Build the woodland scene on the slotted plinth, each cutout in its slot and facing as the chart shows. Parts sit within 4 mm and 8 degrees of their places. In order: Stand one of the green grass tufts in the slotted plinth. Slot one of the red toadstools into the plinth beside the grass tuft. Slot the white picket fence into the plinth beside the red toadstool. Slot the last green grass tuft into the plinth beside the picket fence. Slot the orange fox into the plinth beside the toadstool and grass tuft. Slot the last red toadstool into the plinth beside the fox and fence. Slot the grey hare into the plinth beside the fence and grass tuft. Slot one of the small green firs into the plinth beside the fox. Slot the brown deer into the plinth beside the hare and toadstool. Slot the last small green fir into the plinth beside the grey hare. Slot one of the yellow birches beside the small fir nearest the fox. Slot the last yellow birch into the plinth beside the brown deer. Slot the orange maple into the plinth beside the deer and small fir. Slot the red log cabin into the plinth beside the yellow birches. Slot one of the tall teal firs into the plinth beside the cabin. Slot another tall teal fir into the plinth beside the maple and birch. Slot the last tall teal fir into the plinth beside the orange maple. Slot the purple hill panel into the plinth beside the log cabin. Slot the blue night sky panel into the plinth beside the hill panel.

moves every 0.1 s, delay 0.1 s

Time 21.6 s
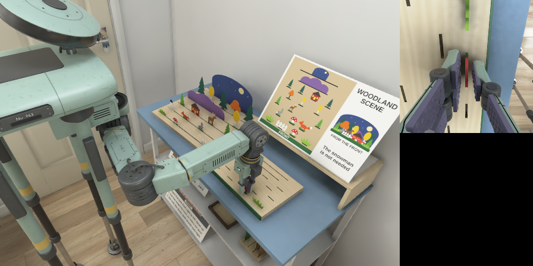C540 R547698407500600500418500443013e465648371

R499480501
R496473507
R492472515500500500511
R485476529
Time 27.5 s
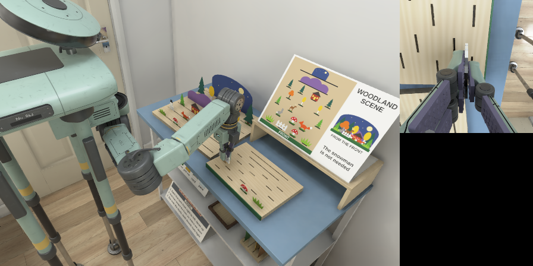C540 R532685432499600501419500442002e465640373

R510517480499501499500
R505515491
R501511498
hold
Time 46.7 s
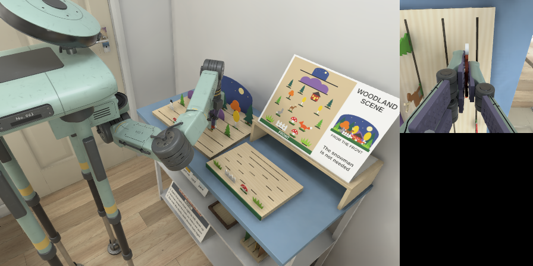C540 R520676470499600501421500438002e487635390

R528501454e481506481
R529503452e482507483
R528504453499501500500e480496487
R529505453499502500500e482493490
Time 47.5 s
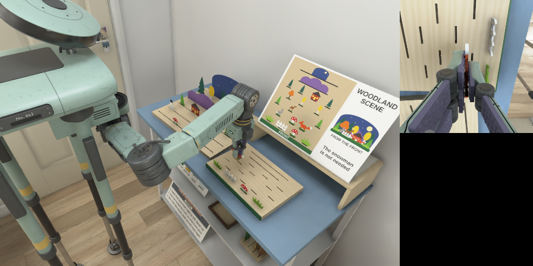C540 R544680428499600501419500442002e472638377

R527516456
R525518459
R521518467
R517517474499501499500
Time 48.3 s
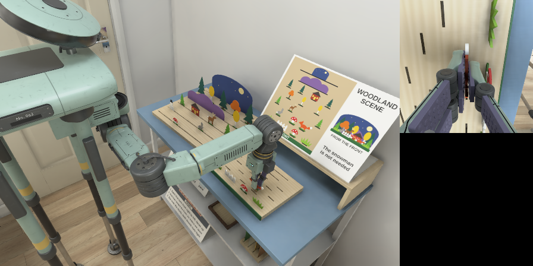C540 R556693406500600500418500443002e472645375

hold
hold
R500503500
R500507500
R500508500
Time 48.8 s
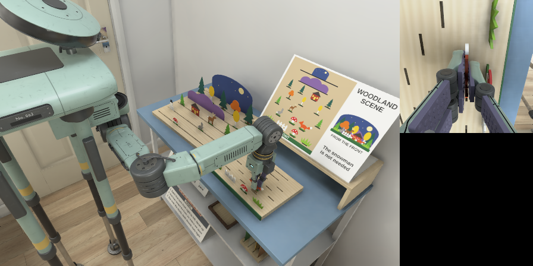C540 R556694406500600500418500443002e472646375

R500506500
hold
hold
hold
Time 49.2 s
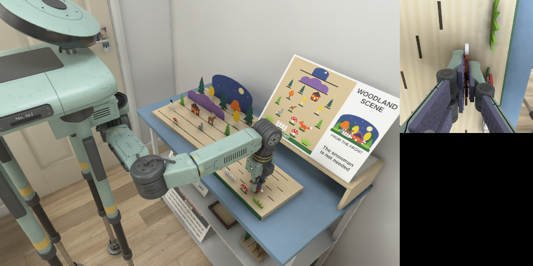C540 R556695406500600500418500443002e472647375

hold
R500505500
R500508500
R500508500
R500503500500500500510
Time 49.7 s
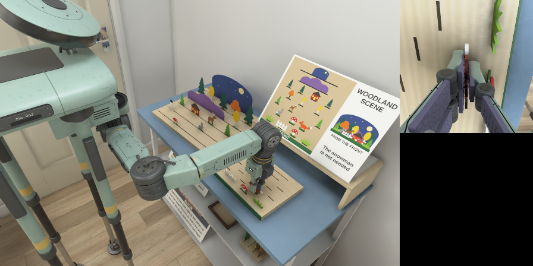C540 R556698406500600500418500443002e472648375

R500501500500500500507
hold
hold
R500498500
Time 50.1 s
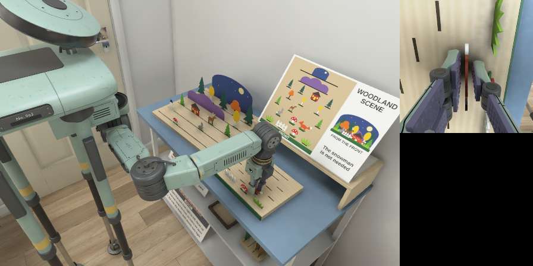C540 R556698406500600500418500443013e472648375

R500489500
R500479501
R497471505
R492469511
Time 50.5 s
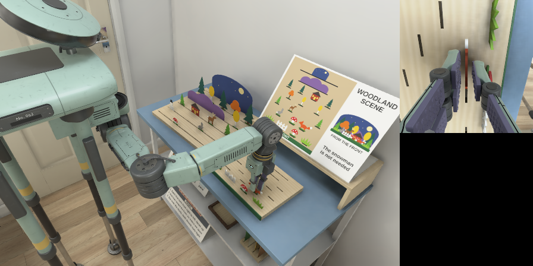C540 R556691407500600500418500443013e472644376

R482472523
R473477534500499500511
R467480542
R466484544
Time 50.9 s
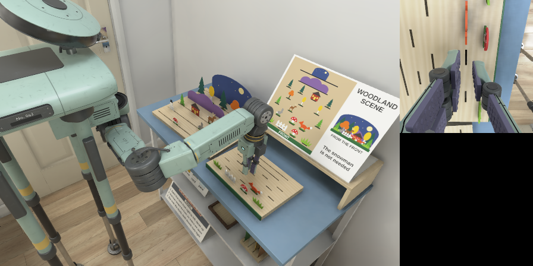C540 R548681418501600500419500442016e470640376

R465487546500499501500
R465491546
R464494547501499501500
R465496547501499501500
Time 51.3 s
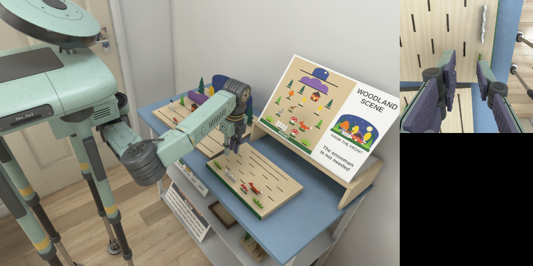C540 R534676437500600499419500441024e469635377

R464497547501498501500e507488509
R464498548e509486512
R464500546501498500500e512488514
R465502547e515487517
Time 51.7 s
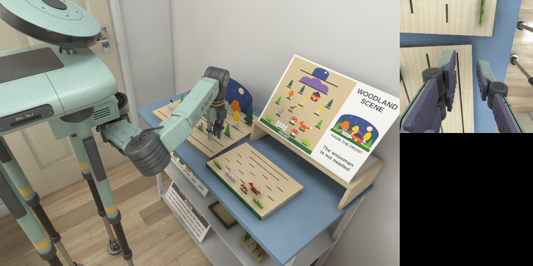C540 R518675459501600499421500439024e473628382

R464503548501499501500e519488520
R464504548501499501500e529500524
R464506547501498501500e532503527
R465509546e534504532
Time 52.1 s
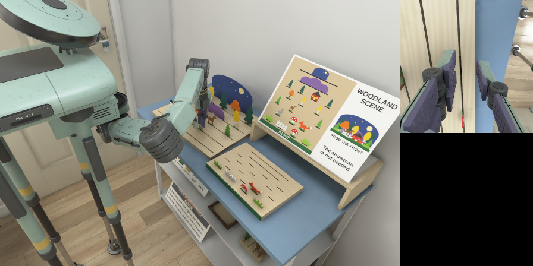C540 R505676476500600500422500438024e480626388

R465511547e536504538
R465513547501499500500e539510544
R466516545e536510548
R468518542501499501500e528503548
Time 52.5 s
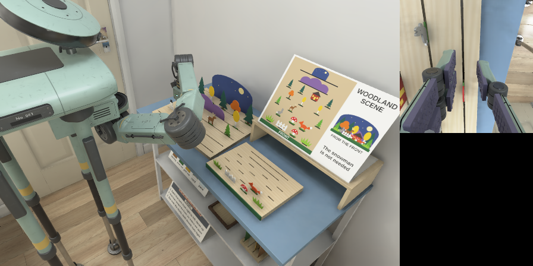C540 R491681496500600500423500436024e495627404

R473519536e522503544
R478517528501499500500e520513540
R487515518e515516525
R493513510e508511513
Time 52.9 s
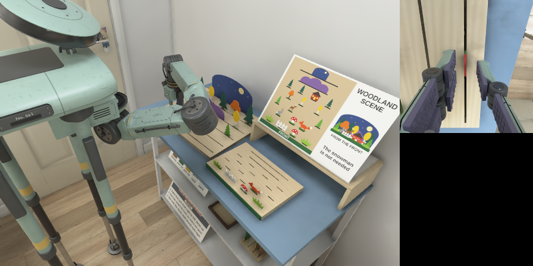C540 R480689510500600500424500435024e508631425

R497507503
hold
hold
hold
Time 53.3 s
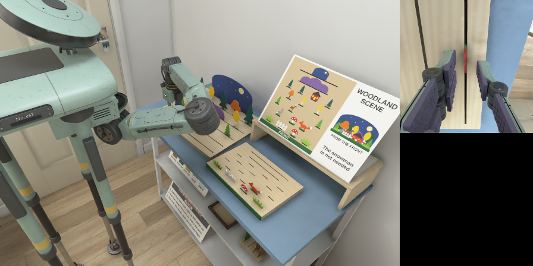C540 R479691511500600500424500436024e508632425

R501506501
R501512501
R500517501
R500518500
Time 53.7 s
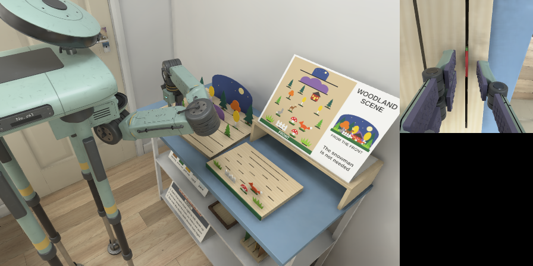C540 R479696511500600500424500436024e509634426

R500513500
R500508500500500500500
hold
R500501500
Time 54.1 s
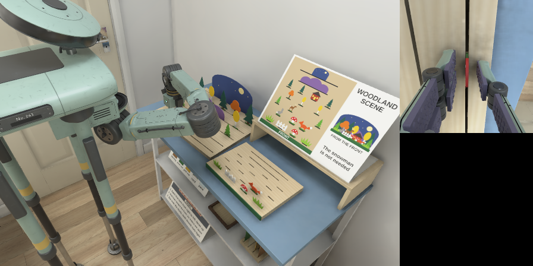C540 R479700511500600500424500435024e510636426

hold
R500500500500500500476
hold
hold
hold
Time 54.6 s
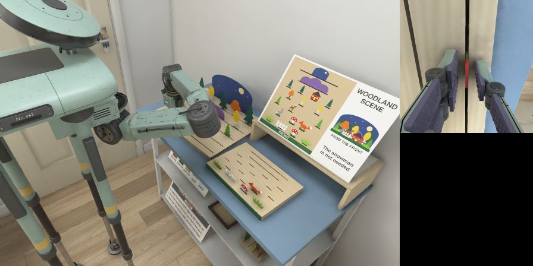C540 R479700511500600500424500435016e510636426

hold
hold
hold
hold
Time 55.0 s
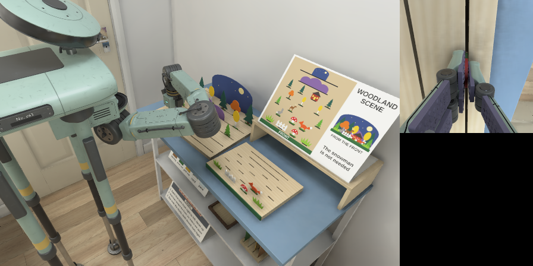C540 R479700511500600500424500435002e510636426

R500495500
R500487500
R500479500
R500476500
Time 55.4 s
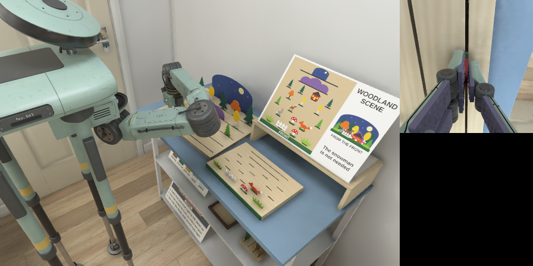C540 R479696511500600500424500435002e509635426

R500481500
R500490500
hold
R500500500
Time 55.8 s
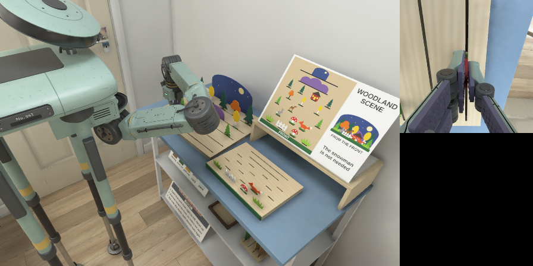C540 R479690511500600500424500435002e508632426

hold
R503499496
R509497489
R517495479
R525493468
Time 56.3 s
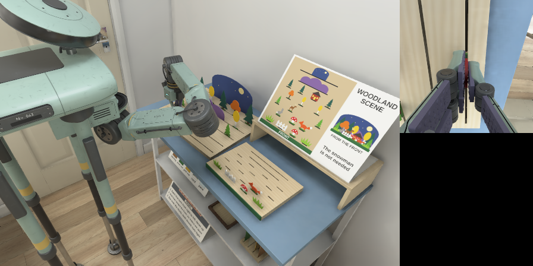C540 R482689508500600500424500435002e508632423

R529493461499501500500
R532492457499502500500
R533493457
R534495457499501500500e472505458
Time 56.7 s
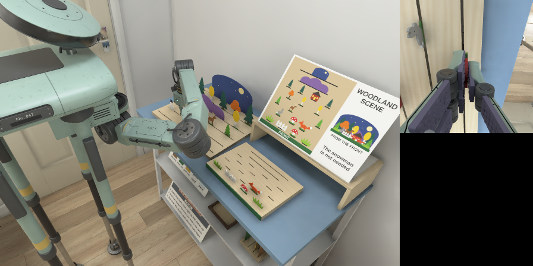C540 R494685492500600501423500437002e500638405

R535496456499501500500e467496461
R534497456499502499500e468497466
R534498456e466492470
R534499456500502500500e469494475
